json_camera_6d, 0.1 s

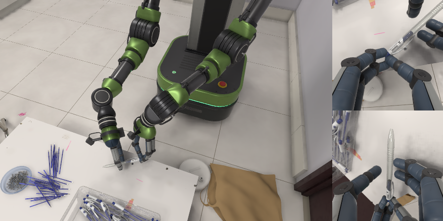R -171 192 779, 17 91 37, -26 -32 91, 20, tips 0 -19 146, 12 18 146, -12 18 146. L -90 172 796, -12 94 33, -80 -29 53, 0, tips 0 4 144, 12 -9 147, -12 -2 144. Camera 1054, 3 -61 -79
{"right": {"position": [-0.171, 0.192, 0.779], "rotation": [-0.950, 0.254, -0.183, -0.262, -0.323, 0.909], "gripper": 0.020, "thumb": [0.000, -0.019, 0.146], "index": [0.012, 0.018, 0.146], "middle": [-0.012, 0.018, 0.146]}, "left": {"position": [-0.090, 0.172, 0.796], "rotation": [-0.594, 0.197, -0.780, -0.795, -0.291, 0.532], "gripper": 0.000, "thumb": [0.000, 0.004, 0.144], "index": [0.012, -0.009, 0.147], "middle": [-0.012, -0.002, 0.144]}}

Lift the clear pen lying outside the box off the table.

{"right": {"position": [-0.172, 0.195, 0.775], "rotation": [-0.951, 0.255, -0.177, -0.254, -0.314, 0.915], "gripper": 0.021, "thumb": [0.000, -0.020, 0.145], "index": [0.012, 0.017, 0.146], "middle": [-0.012, 0.019, 0.146]}, "left": {"position": [-0.091, 0.174, 0.793], "rotation": [-0.594, 0.197, -0.780, -0.795, -0.291, 0.532], "gripper": 0.000, "thumb": [0.000, -0.011, 0.136], "index": [0.012, 0.009, 0.138], "middle": [-0.012, 0.006, 0.140]}}
